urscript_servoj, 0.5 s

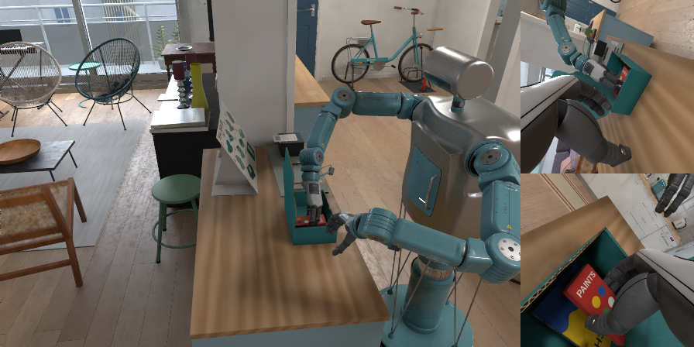R joints 105 11 -123 76 -48 29 128, 538 27 902, 14 0 -99, 3 100 0, 50, tips 15 13 125, 21 78 125, 5 79 125. L joints 58 62 -42 95 112 -64 -82, 527 268 1005, 43 -20 -88, 8 98 -18, 62, tips 15 -8 124, 21 -85 125, 4 -86 125. Torso joints 297. Base. Camera 809 1113 1737, -7 -86 -50, -100 10 -2
servoj([1.8357, 0.1971, -2.1386, 1.3231, -0.8434, 0.4983, 2.2402]) # right
rq_move(121) # right
set_thumb([0.015, 0.013, 0.125]) # right
set_index([0.021, 0.078, 0.125]) # right
set_middle([0.005, 0.079, 0.125]) # right
servoj([1.0149, 1.0768, -0.7370, 1.6660, 1.9481, -1.1251, -1.4344]) # left
rq_move(90) # left
set_thumb([0.015, -0.008, 0.124]) # left
set_index([0.021, -0.085, 0.125]) # left
set_middle([0.004, -0.086, 0.125]) # left
set_torso([0.297])
set_base([0.000, 0.000, 0.0000])

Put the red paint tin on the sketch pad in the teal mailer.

servoj([1.8047, 0.1895, -2.1447, 1.3040, -0.8474, 0.4856, 2.2267]) # right
rq_move(123) # right
set_thumb([0.015, 0.012, 0.125]) # right
rq_move(89) # left
set_index([0.022, -0.085, 0.125]) # left
